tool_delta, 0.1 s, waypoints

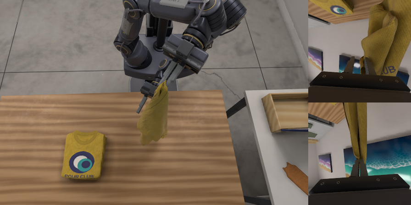R 54 443 228, -54 31 -78, 82 0 -57, 3. L 1 749 251, -47 17 -86, 88 0 -48, 30. Base. Camera 1892, 6 93 37, 100 -6 0

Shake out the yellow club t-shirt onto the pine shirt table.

R500500500500499499502 L498505501500500500501 B500500500
